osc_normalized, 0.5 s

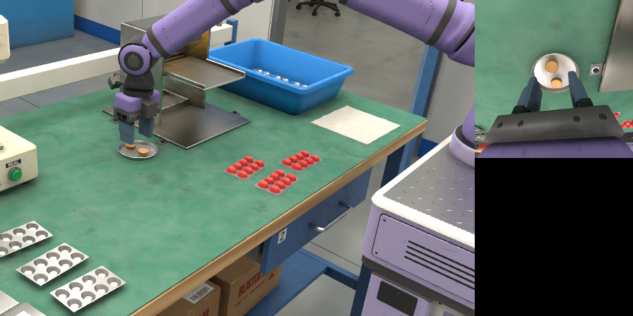R 925 303 46, 0 0 -100, 0 -100 0, 48. Camera -13 1224 666, 51 -73 -45, -78 -61 10

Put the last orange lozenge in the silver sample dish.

[-0.236, -0.003, 0.428, 0.000, 0.000, 0.000, -0.49]
